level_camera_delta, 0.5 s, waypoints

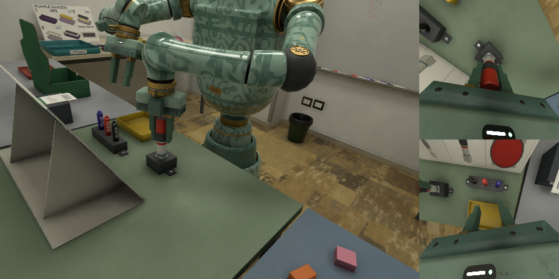R -250 240 760, -14 94 -30, -92 -2 39, 39. L -96 324 585, 0 100 0, 98 0 -21, 29. Base. Camera 420, 4 48 87, 100 -9 0

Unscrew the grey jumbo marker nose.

R499500500500500500500 L500499500500385500471 B500500501
